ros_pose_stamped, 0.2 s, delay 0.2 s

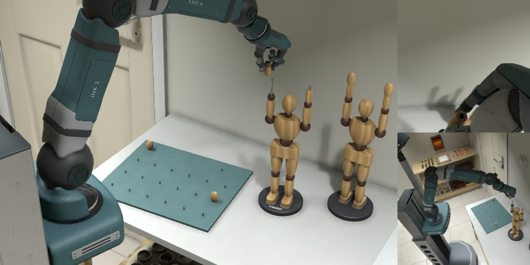R 661 46 428, 8 26 -96, 95 -32 -1, 6, tips 15 31 124, 16 59 126, 7 45 63. Camera -395 -1052 1194, 51 67 -54, 80 -60 0
pose: {position: {x: 0.6608, y: 0.0458, z: 0.4279}, orientation: {x: -0.804, y: -0.578, z: -0.109, w: 0.084}}
gripper: {position: 0.0056}
thumb: {thumb_x: 0.0152, thumb_y: 0.0313, thumb_z: 0.1242}
index: {index_x: 0.0160, index_y: 0.0592, index_z: 0.1256}
middle: {middle_x: 0.0068, middle_y: 0.0447, middle_z: 0.0628}

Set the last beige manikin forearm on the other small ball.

pose: {position: {x: 0.6738, y: 0.0328, z: 0.4270}, orientation: {x: -0.808, y: -0.573, z: -0.112, w: 0.079}}
gripper: {position: 0.0000}
thumb: {thumb_x: 0.0161, thumb_y: 0.0401, thumb_z: 0.1216}
index: {index_x: 0.0178, index_y: 0.0496, index_z: 0.1227}
middle: {middle_x: 0.0068, middle_y: 0.0447, middle_z: 0.0627}
